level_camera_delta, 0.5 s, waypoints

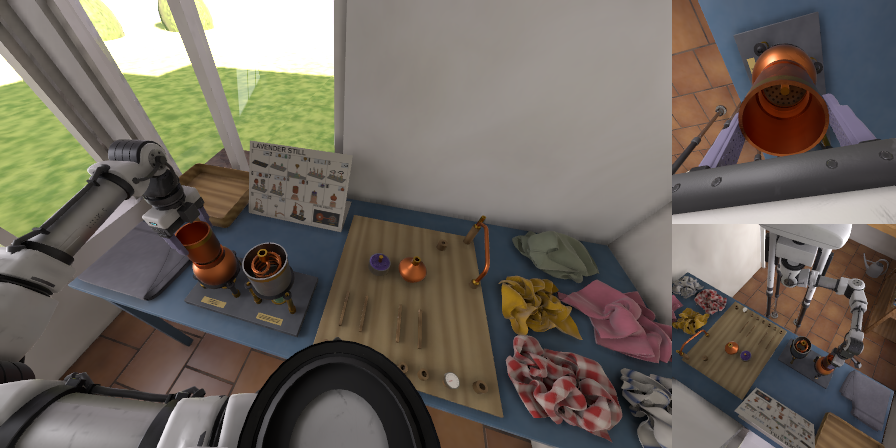R -360 447 368, 0 100 0, 27 0 96, 83. Base. Camera 702, 0 74 68, 100 0 0

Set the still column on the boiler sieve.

R501515500500500500490 B500500500
